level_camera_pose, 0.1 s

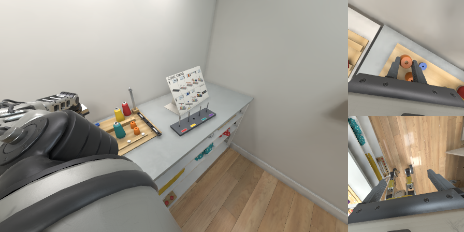R 352 161 15, 0 100 0, 65 0 -76, 110. L -565 463 525, -34 91 22, 53 0 85, 31. Base. Head 49 38. Camera 553, 0 62 79, 100 0 0
R588540254500600500565500424110 L359616381466591522553500585031 B500500500 E500500

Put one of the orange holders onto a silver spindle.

L366609382466591523555500583021
